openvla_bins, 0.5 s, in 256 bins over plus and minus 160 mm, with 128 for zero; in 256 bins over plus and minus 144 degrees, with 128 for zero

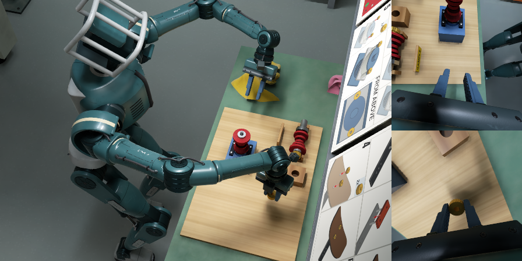R 250 208 1788, 3 60 80, 81 45 -37, 30. L 208 -131 1975, -22 89 39, -89 -35 30, 31. Base. Camera 2521, -4 -59 -80

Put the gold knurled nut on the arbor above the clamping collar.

103 60 118 127 102 92 48 128 128 128 128 128 128 71 128 128 128
